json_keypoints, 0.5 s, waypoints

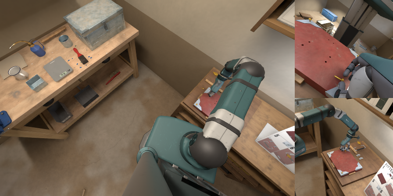R 530 -115 56, -5 -13 -99, -93 37 0, 8, tips 18 31 106, 18 63 107, 6 43 74. Camera -9 195 907, 33 15 -93, 41 -91 0
{"arm": {"points": [536.0, -99.1, 175.2, 542.9, -120.2, 56.4, 517.3, -109.9, 56.3], "thumb": [17.6, 30.9, 106.2], "index": [17.7, 63.5, 107.3], "middle": [6.2, 43.4, 73.8]}}

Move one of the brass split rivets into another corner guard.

{"arm": {"points": [535.9, -98.8, 167.7, 542.4, -119.9, 49.0, 517.7, -110.0, 48.9], "thumb": [17.6, 32.3, 105.5], "index": [17.8, 62.5, 106.8], "middle": [6.2, 43.5, 73.9]}}
